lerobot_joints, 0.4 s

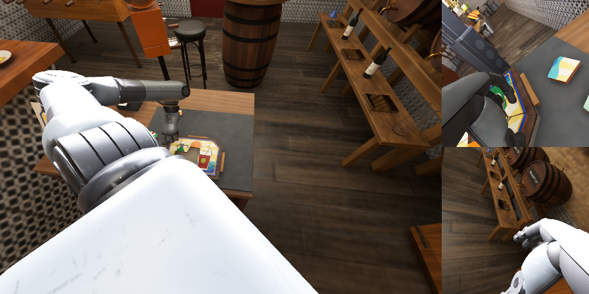R joints 70 78 -31 97 -101 92 -147, 560 -232 1346, 0 0 -100, 100 0 0, 96, tips 17 -13 122, 29 106 123, 6 107 125, -18 107 121. L joints -20 81 -11 92 104 -91 -145, 238 541 877, 0 -1 -100, 73 69 -1, 29, tips 17 -15 108, 27 -77 109, 6 -44 75, -13 -40 67. Torso joints 772. Base. Head 47 57. Camera 98 51 1513, 37 40 -84, 73 -68 0
{"right_j1.pos": 70.5, "right_j2.pos": 77.8, "right_j3.pos": -31.4, "right_j4.pos": 97.1, "right_j5.pos": -101.2, "right_j6.pos": 91.9, "right_j7.pos": -147.1, "right_grip.pos": 100, "right_thumb_x.pos": 16.8, "right_thumb_y.pos": -12.7, "right_thumb_z.pos": 121.9, "right_index_x.pos": 29.1, "right_index_y.pos": 106.0, "right_index_z.pos": 123.5, "right_middle_x.pos": 5.6, "right_middle_y.pos": 107.0, "right_middle_z.pos": 124.6, "right_ring_x.pos": -18.0, "right_ring_y.pos": 106.8, "right_ring_z.pos": 121.1, "left_j1.pos": -19.7, "left_j2.pos": 80.8, "left_j3.pos": -10.9, "left_j4.pos": 92.2, "left_j5.pos": 103.9, "left_j6.pos": -90.5, "left_j7.pos": -144.7, "left_grip.pos": 30, "left_thumb_x.pos": 16.8, "left_thumb_y.pos": -14.8, "left_thumb_z.pos": 108.0, "left_index_x.pos": 26.8, "left_index_y.pos": -77.4, "left_index_z.pos": 108.8, "left_middle_x.pos": 5.6, "left_middle_y.pos": -43.7, "left_middle_z.pos": 74.8, "left_ring_x.pos": -13.1, "left_ring_y.pos": -40.0, "left_ring_z.pos": 66.8, "t1.pos": 772.2, "forward.pos": 0.0, "left.pos": 0.0, "turn_left.pos": 0.0, "pan.pos": 47.2, "tilt.pos": 57.4}

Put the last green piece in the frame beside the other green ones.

{"right_j1.pos": 70.5, "right_j2.pos": 77.8, "right_j3.pos": -31.4, "right_j4.pos": 97.0, "right_j5.pos": -101.2, "right_j6.pos": 91.9, "right_j7.pos": -147.2, "right_grip.pos": 100, "right_thumb_x.pos": 16.8, "right_thumb_y.pos": -12.7, "right_thumb_z.pos": 121.9, "right_index_x.pos": 29.1, "right_index_y.pos": 105.9, "right_index_z.pos": 123.5, "right_middle_x.pos": 5.6, "right_middle_y.pos": 107.0, "right_middle_z.pos": 124.6, "right_ring_x.pos": -18.0, "right_ring_y.pos": 106.8, "right_ring_z.pos": 121.1, "left_j1.pos": -18.2, "left_j2.pos": 80.4, "left_j3.pos": -14.5, "left_j4.pos": 77.0, "left_j5.pos": 100.5, "left_j6.pos": -92.6, "left_j7.pos": -162.4, "left_grip.pos": 31, "left_thumb_x.pos": 17.0, "left_thumb_y.pos": -15.0, "left_thumb_z.pos": 108.1, "left_index_x.pos": 26.7, "left_index_y.pos": -77.4, "left_index_z.pos": 108.7, "left_middle_x.pos": 5.6, "left_middle_y.pos": -43.7, "left_middle_z.pos": 75.0, "left_ring_x.pos": -13.3, "left_ring_y.pos": -40.8, "left_ring_z.pos": 66.4, "t1.pos": 772.1, "forward.pos": 0.0, "left.pos": 0.0, "turn_left.pos": 0.0, "pan.pos": 47.1, "tilt.pos": 57.4}
